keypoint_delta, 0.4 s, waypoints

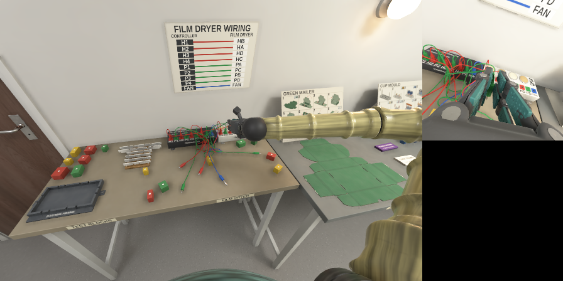R 104 419 665, -21 46 86, 97 1 23, 13. Base. Head -17 38. Camera 609, 0 61 79, 100 0 0

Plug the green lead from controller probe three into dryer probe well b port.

R572566526465431508438431509 B500500500
